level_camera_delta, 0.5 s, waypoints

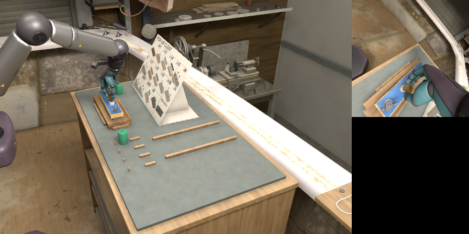R -281 672 1288, 12 98 -13, -66 18 73, 20, tips 15 28 124, 23 62 125, 6 63 125, -10 40 63, -21 40 57. Base. Camera 792, 0 52 85, 100 0 0

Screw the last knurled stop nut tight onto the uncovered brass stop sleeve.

R502500500500641500484t502512497i499495499m500494498r500500495l501500496 B500500500
